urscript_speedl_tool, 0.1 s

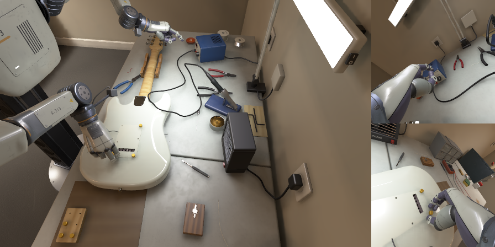R -255 634 363, 0 100 0, 57 0 -82, 18, tips 15 30 124, 24 63 125, 6 64 125, -10 42 59, -22 41 54. L -79 579 939, 36 93 9, -90 37 -22, 0, tips 33 -78 94, 29 -110 121, 5 -40 64, -10 -37 59, -22 -37 54. Base. Camera 716, 0 79 61, 100 0 0

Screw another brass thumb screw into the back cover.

speedl(in_tool([-0.001, -0.006, -0.002, 0.02, -0.02, -2.05]), a=5) # right
rq_move(207) # right
set_thumb([0.001, 0.013, 0.005]) # right
set_index([0.000, 0.000, 0.000]) # right
set_middle([0.000, 0.000, 0.000]) # right
set_ring([0.000, 0.000, 0.000]) # right
set_little([0.000, 0.000, 0.000]) # right
speedl(in_tool([0.000, 0.000, 0.000, 0.00, 0.00, 0.00]), a=5) # left
rq_move(255) # left
set_thumb([0.000, 0.000, 0.000]) # left
set_index([0.000, 0.000, 0.000]) # left
set_middle([0.000, 0.000, 0.000]) # left
set_ring([0.000, 0.000, 0.000]) # left
set_little([0.000, 0.000, 0.000]) # left
set_base([0.000, 0.000, 0.00])
